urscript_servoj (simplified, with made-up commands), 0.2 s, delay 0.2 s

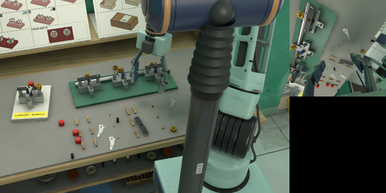R joints 38 33 58 111 -21 58 74, 432 95 119, -14 14 -98, -71 -71 0, 92. Torso joints 300. Camera -565 379 979, 72 -20 -66, -24 -97 2
servoj([0.6667, 0.5741, 1.0175, 1.9322, -0.3682, 1.0149, 1.2956])
rq_move(85)
set_torso([0.300])

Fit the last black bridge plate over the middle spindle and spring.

servoj([0.4255, 0.3591, 0.8582, 2.2596, -0.3656, 0.6767, 1.9522])
